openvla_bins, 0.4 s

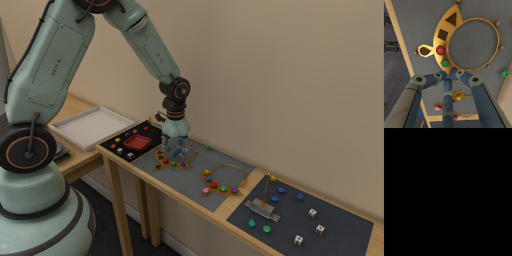R -51 91 941, 1 86 51, 95 -16 26, 6, tips 0 -11 146, 10 5 146, -9 5 146. Camera 608, 0 -86 -50

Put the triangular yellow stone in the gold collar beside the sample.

197 131 109 131 103 109 38 128 128 128 128 128 128 128 128 128
